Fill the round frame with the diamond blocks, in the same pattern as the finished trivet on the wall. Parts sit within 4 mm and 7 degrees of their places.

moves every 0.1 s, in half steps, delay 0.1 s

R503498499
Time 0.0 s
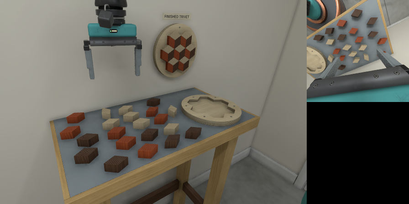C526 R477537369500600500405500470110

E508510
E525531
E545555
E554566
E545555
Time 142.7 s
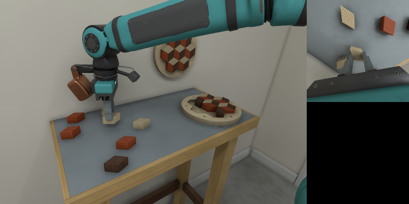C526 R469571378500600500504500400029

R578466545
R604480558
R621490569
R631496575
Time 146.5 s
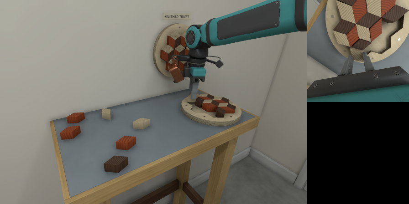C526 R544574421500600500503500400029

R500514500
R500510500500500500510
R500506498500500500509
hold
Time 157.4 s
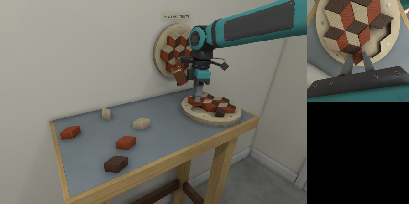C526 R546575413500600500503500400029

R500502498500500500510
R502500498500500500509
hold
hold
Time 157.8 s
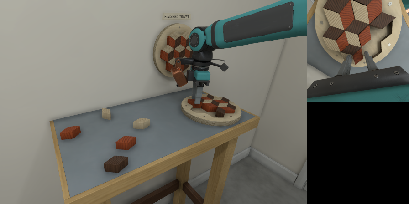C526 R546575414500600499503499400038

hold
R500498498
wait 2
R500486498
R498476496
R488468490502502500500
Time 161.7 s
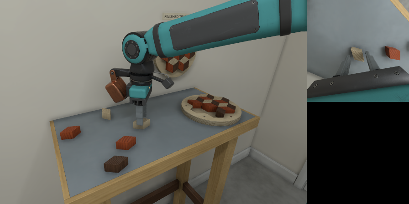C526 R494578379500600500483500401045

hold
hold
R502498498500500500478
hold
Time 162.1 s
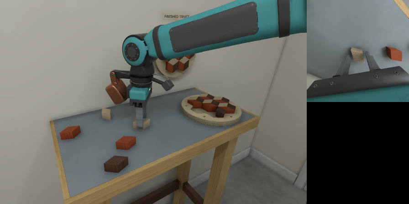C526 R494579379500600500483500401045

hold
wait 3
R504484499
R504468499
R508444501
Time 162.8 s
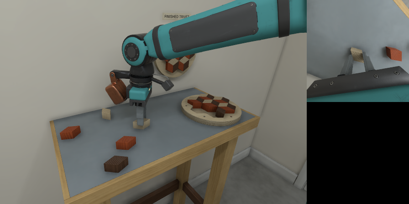C526 R494579379500600500483500401029

R515430504500498500500
R536434510500496500500
R562448516500494500500
R594468527500492500500
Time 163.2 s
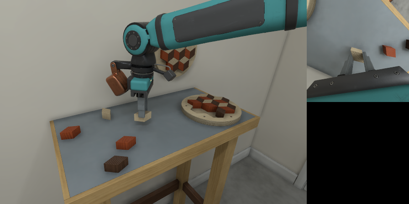C526 R496570380500600500484500401029

R621482536500490500500
R639490540500488500500
R651496542500486498500
R656498544500486498500
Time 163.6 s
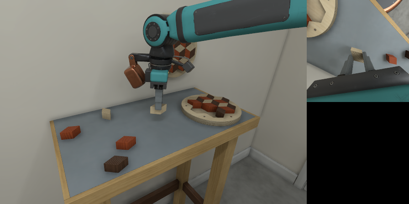C526 R510567384499600500488500401029

R657498545502486498500
R656498546502486498500
R651500545502488498500
R640500540502488498500
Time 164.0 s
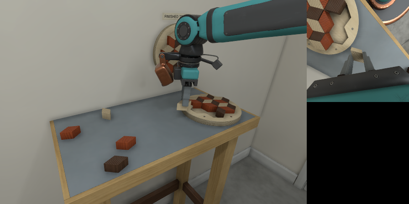C526 R533567391499600499496499400029

R625504537500490498500
R600504529502490498500
R576506522
R550504513
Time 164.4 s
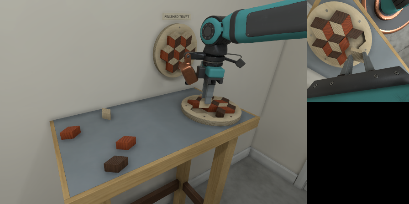C526 R554567397499600500502500400029

R530504507500498498500
hold
R508500500
hold
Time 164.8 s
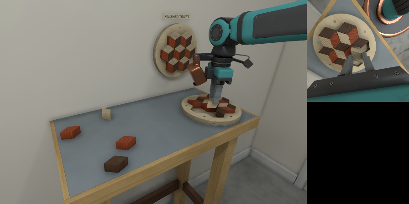C526 R558568399500600500503500400029

hold
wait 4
R498498498
hold
hold
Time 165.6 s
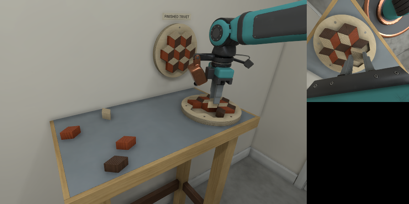C526 R559568399500600500503500400029

hold
hold
R500504498
R498510496
R498518496
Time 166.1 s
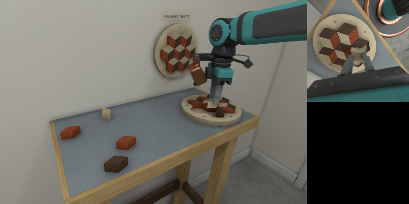C526 R559569399500600500503500400029

R500522496
R502522500
R506522502
R506520504
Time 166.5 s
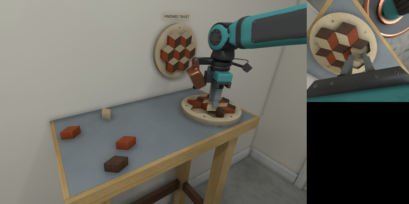C526 R559572399500600500503500400029

R506518502
R502512500
R502508498
R500504498
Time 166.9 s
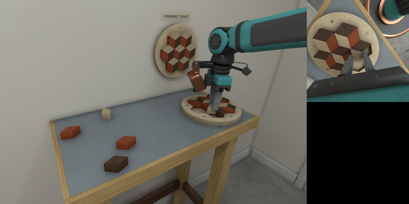C526 R559575399500600500503500400029

R500502498500500500510
R500500498500500500509
hold
hold
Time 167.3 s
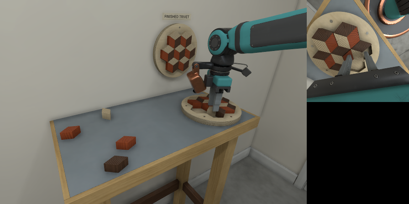C526 R559575399500600500503500400038

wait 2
R500488498
R498478496
R490468490
R481466481500500500507
R459474463500502500500
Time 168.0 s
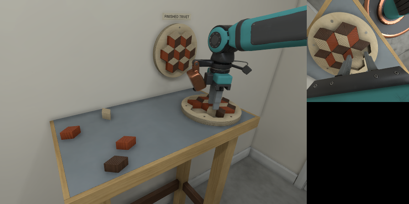C526 R558573398500600500503500400038

R438482444500504500500
R414490425
R398494412500506502500
R390498404500506502500
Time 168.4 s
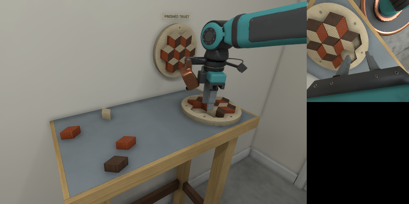C526 R547570389501600500501500400045

R383500399500506502500
R382500398500506502500
R381500397500506502500
R383498397498506502500
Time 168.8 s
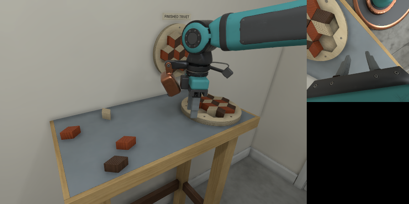C526 R532570376501600501499501400045

R382498396498506502500
R381498397498506502500
R380498396498508502500
R381500395
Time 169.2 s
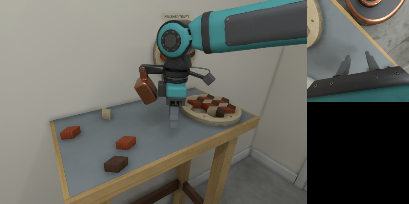C526 R515570362500600501495501400045

R382500396498508502500
R383500399
R389500402498506500500
R399502412498506500500
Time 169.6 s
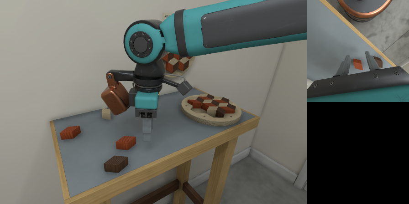C526 R495570345500600500492500400045

R411506421
R430510438500504502500
R447512453
R467508469500502502500
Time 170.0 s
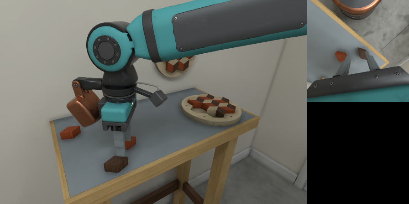C526 R484571336501600500490500401045

R482504482
hold
R497500494
hold
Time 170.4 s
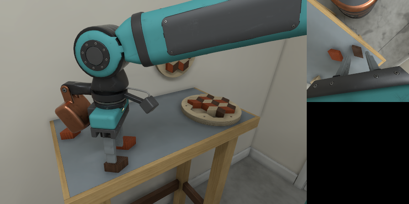C526 R481572333500600500489500401045

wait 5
R504496500
hold
hold
R504510502
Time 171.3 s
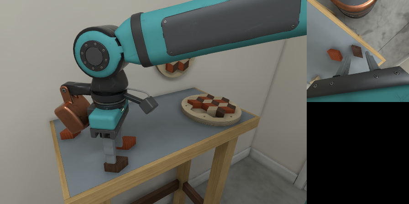C526 R481572333500600500489500401045

R504522502
R504532502
R504534502
R504530500
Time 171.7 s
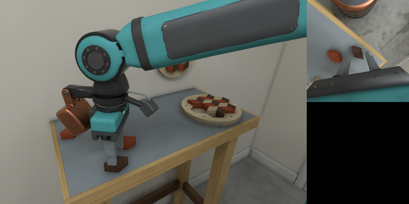C526 R481575333500600500489500401045

R502522500
hold
hold
hold
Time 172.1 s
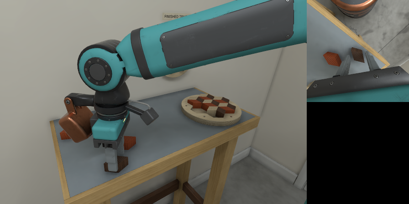C526 R481579333500600500489500401045

R504498500500500500478
hold
hold
R502498498
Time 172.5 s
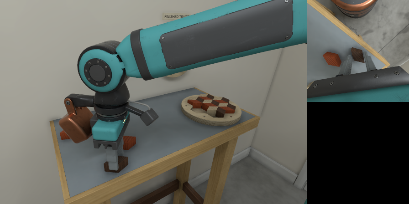C526 R481579333500600500489500401029

hold
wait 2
R502484500
R502468500
R506446501
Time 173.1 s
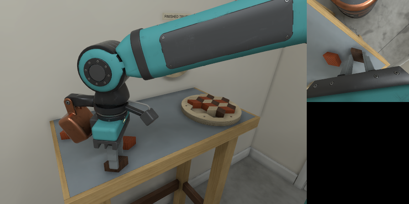C526 R481578333500600500489500401029

R511432507500496500500
R527436521500490500500
R542448538500482500500
R566466562500470500500
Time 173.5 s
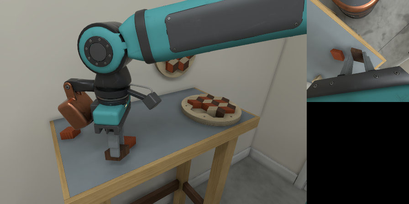C526 R483570335500600500491500400029

R584482580500460500500
R600490594500452500500
R609494602500450500500
R614496607502448500500
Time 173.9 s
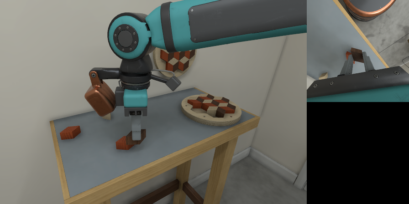C526 R496567348500600499514499401029

R616498610502446500500
R616498608502446498500
R616500610502446499500
R615498610503446499500
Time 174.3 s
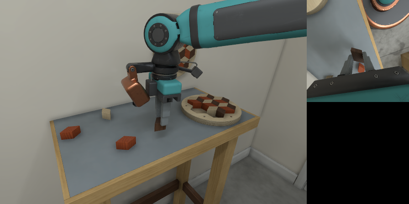C526 R511567362499600499538499407029

R615498610503446499500
R617498609501446498500
R617498608501446498500
R615498608501448498500
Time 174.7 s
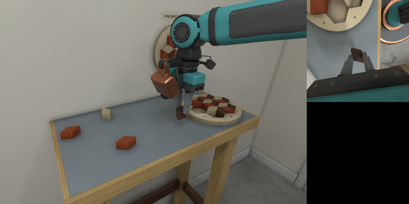C526 R530567381499600499564500423029

R610500605503448497500
R600500595503454497500
R588502585503458497500
R571504566502468499500
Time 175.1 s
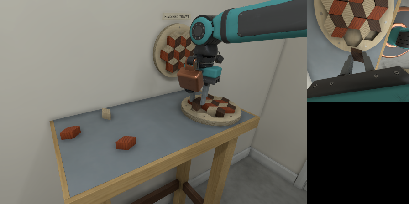C526 R543567394499600499580500440029

R555504549502474499500
R535504532
R521502520502490499500
hold
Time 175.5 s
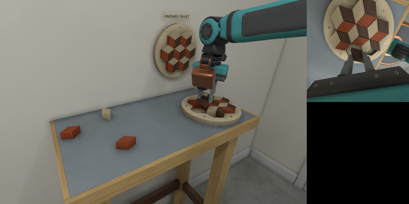C526 R552568402500600499587500451029

hold
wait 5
R499500498
hold
hold
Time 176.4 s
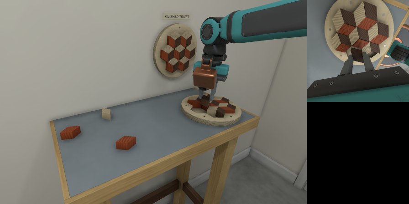C526 R552568403500600500588500452029

R498504496
R497510495
R497518495
R498522496
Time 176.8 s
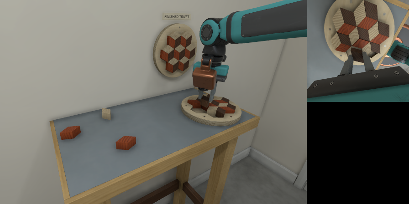C526 R552569402500600500588500452029

R502522499
R505522502
R505520502
R504518500
